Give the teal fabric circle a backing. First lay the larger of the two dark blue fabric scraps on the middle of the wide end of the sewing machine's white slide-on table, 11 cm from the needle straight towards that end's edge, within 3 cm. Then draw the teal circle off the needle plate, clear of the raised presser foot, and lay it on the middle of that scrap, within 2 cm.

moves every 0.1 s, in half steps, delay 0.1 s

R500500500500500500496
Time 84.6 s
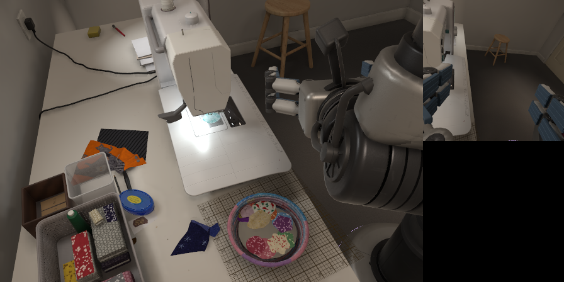C545 R534569348508536593600496493120e550468301

R496504500491518509500
R491510500477546522492
R485516500467568533500
R485520500463574534494
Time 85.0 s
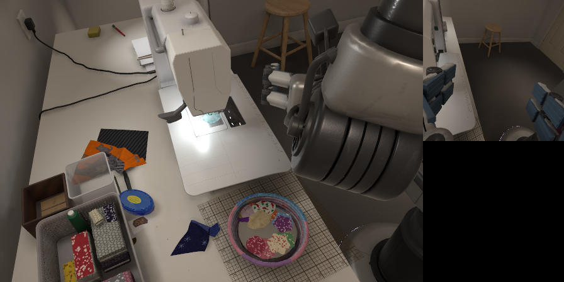C545 R532571348525549584595505469111e548465309

R486520498464576532500
R485520496465578529494
R485522496466578527500
R484524494468580526493
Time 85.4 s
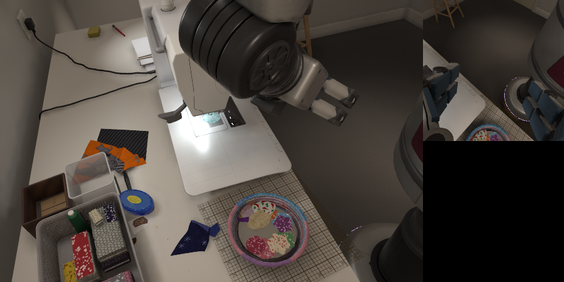C545 R529575348548573549564509423103e546462325

R485526491471580522500
R482526490470582520492
R482528489471582518500
R481526487471582513493
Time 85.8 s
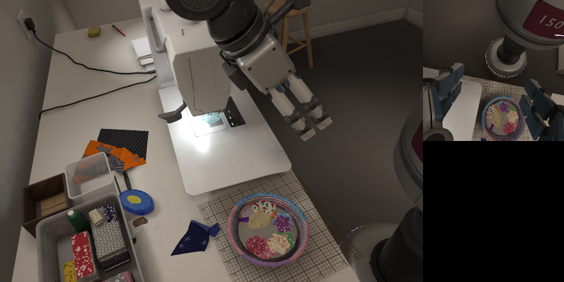C545 R525581345551586499506495400092e545462340

R482528484472584511500
R479528483473586508500
R483522488480566505500
R492512493490534502500
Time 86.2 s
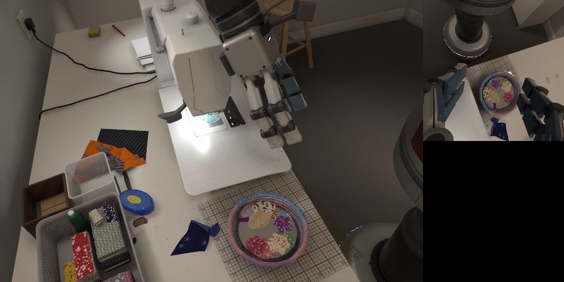C545 R522585343538585464461480410088e545464354

R498504496
hold
hold
hold
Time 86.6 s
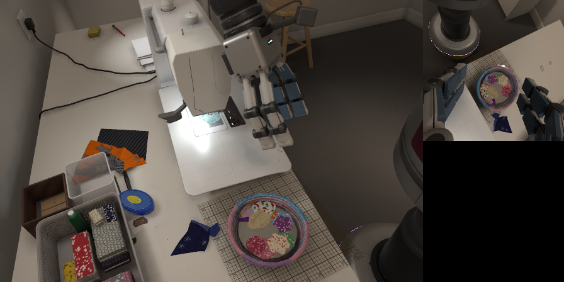C545 R521585343536585462457478412088e545464355

hold
R501500497
hold
R502500499
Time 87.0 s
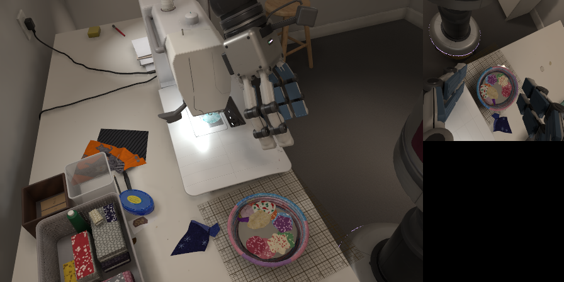C545 R522585343536585462457479412087e545464355

hold
hold
hold
R490512492490532498494
R480522485481564498488
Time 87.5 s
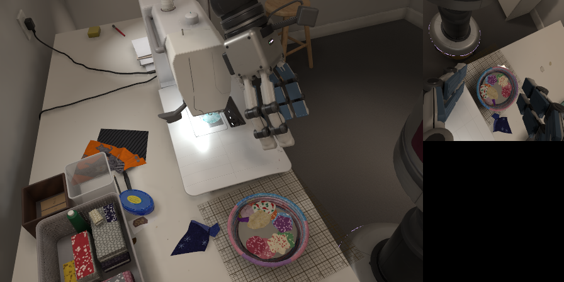C545 R521586342534584459453477415086e545465356

R472530482476586496500
R469528481480590494489
R466530478482590489500
R462532480483590486490
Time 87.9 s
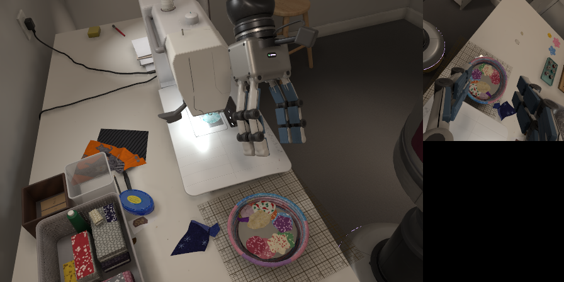C545 R515592337502575434410472465069e545469365

R459534482486590484500
R456536481489590481487
R454538477495586478500
R451540474497586475486
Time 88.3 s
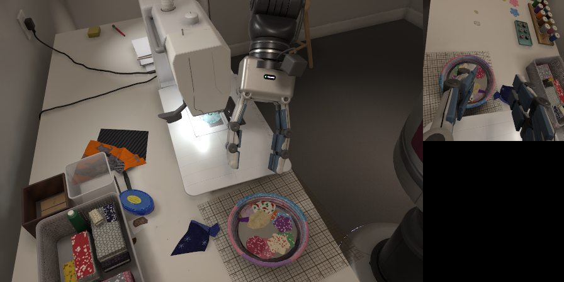C545 R506599333473573437404484523053e543473367

R448542473502584475500
R449544475504580476486
R448546478507578477500
R448548478508576479486
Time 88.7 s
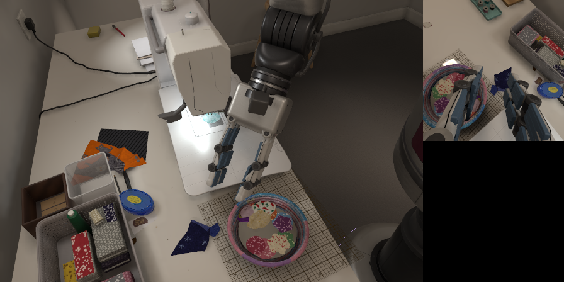C545 R496608329457580458428497569035e538475355

R450546477507574481500
R455544479505570482500
R469528485502548490500
R486512493500524496500
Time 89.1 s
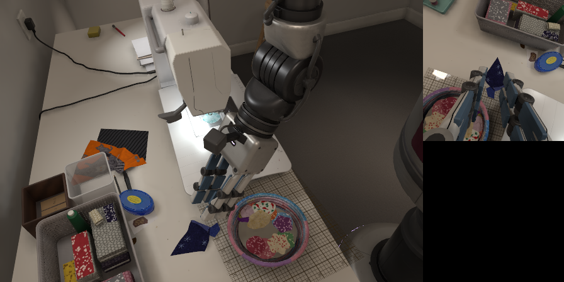C545 R488615325452585478459500591028e534480339

hold
hold
hold
hold
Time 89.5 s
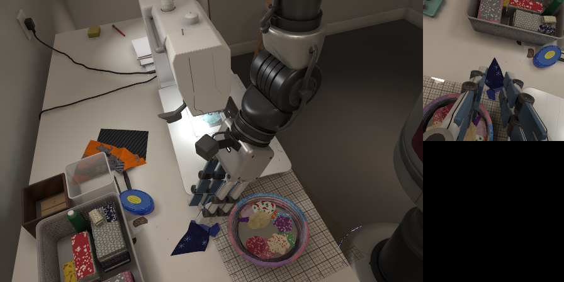C545 R488615325452585479460500592028e534480339

hold
hold
R499500503
hold
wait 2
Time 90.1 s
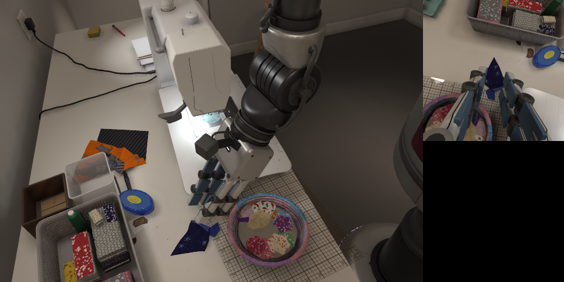C545 R488615326452585479460500592028e534480339

R486526493500500500494
R471554489500500500488
R460576485
R460578485500500500491
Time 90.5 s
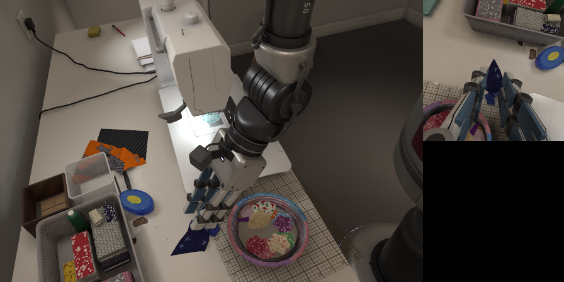C545 R482625324452585479460500592015e530488338

R474566490
R489552494
R497542499
R500536500
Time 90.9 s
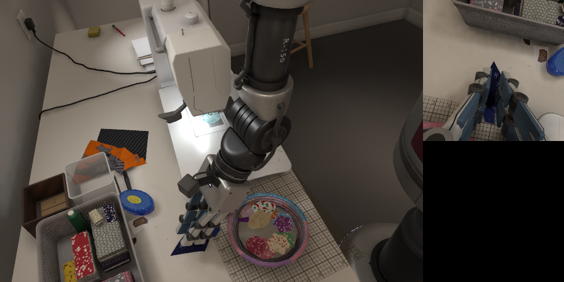C545 R480635322452585478460501592015e526500336

R500526500
R500514500500500500492
R505512502502500499492
R508512503502500499493
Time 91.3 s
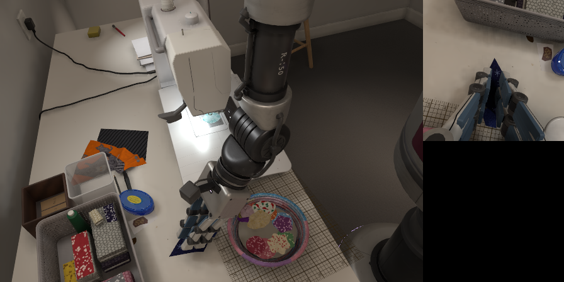C545 R479637323451585479460500592010e526502336

R508512503501500497495
hold
hold
hold
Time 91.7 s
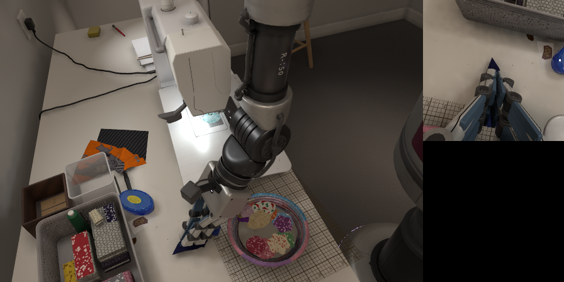C545 R480637323452585479460500592002e526502337

hold
hold
R506486499
R506466499
R500464500
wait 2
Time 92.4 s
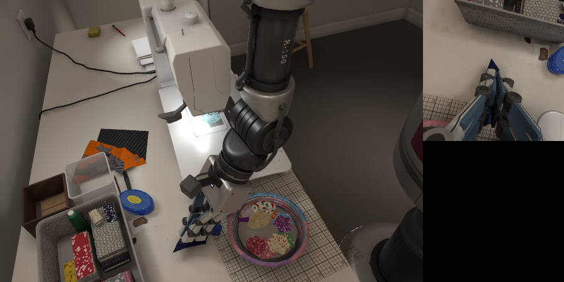C545 R481632323452585479460500592002e527497336

hold
hold
R503462497
R501426493
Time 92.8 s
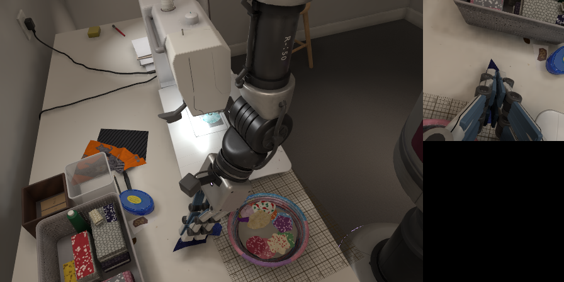C545 R480632323452585479460500592002e528495336

R504394494
R509392505
R517412538499504503500
R527440573499510503500
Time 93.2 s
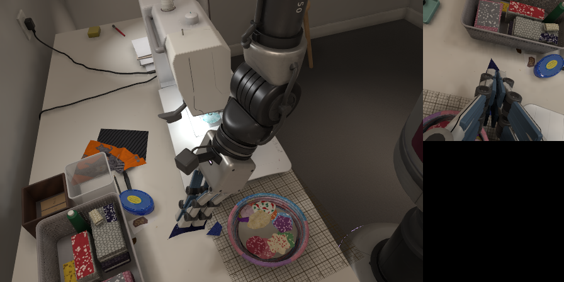C545 R482611324451585479460500592002e535477337

R538472602497514503500
R536490609497514503500
R538502612499512503500
R537504611500512504500
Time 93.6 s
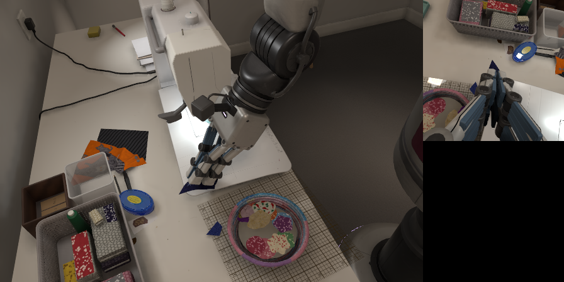C545 R489607344448583482469500595002e539473352

R534512603500512504500
R532524589499512503500
R520538559
R509546529
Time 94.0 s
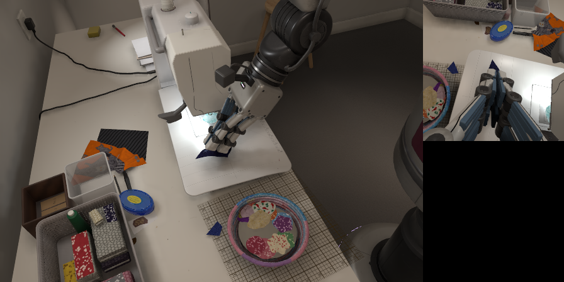C545 R495611362445582485475501597002e541477367

R502534508
R499516503502502499500
hold
hold
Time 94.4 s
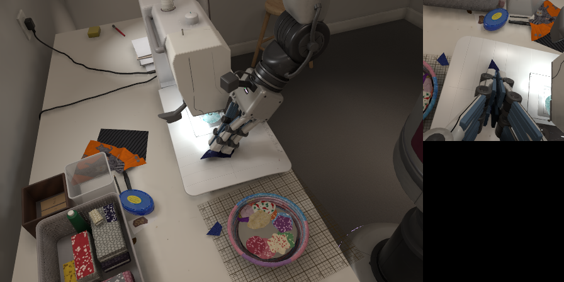C545 R496616363445582486476500597002e539481368

hold
hold
R502498499500500500510
hold
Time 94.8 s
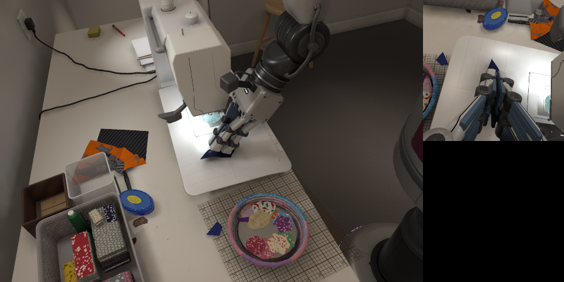C545 R496616363445582487476500597002e539481368

R500500500
hold
R503498501
R517478508
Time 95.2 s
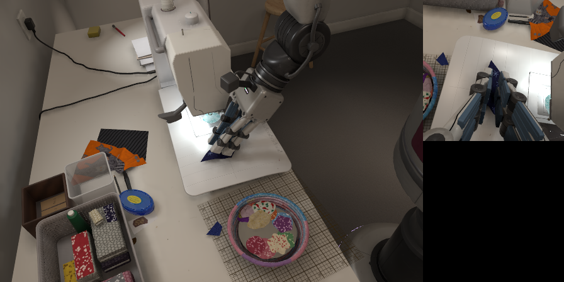C545 R496616363445582487476500597012e539481368

R531458519499500503500
R540460535494496516500
R542478544489492529500
R539494552485488535500
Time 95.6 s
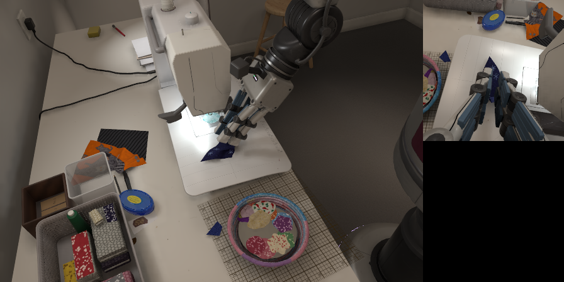C545 R502609367440579484475500597012e546478377

R536498559486488537500
R530500561486488537500
R525502564486490537500
R514506564486490537500
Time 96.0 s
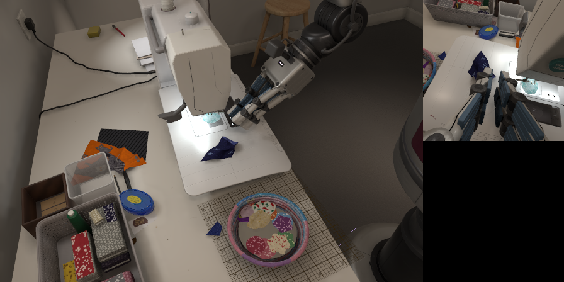C545 R508609378425560472467502594012e557490399

R508510565486490537500
R499514566486490537500
R493516567485490535500
R490516564487490534500
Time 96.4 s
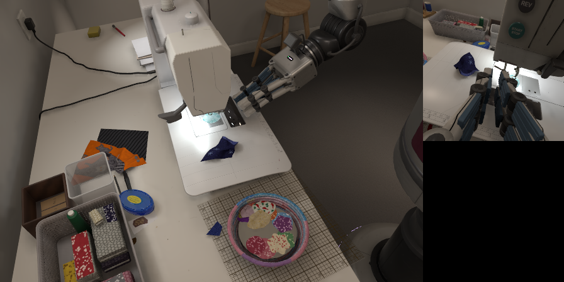C545 R509611393414533461459501591012e568508412

R488514556488490532500
R492510536492494521500
hold
hold
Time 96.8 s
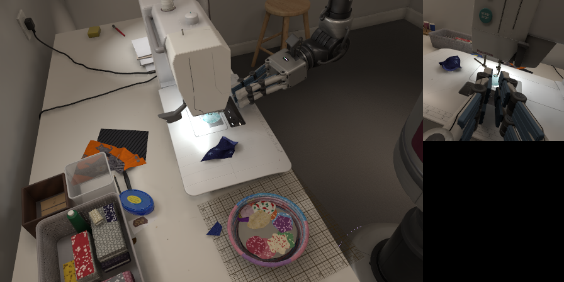C545 R508613401413518455454500589012e572521415

hold
hold
R480506494
R458510486
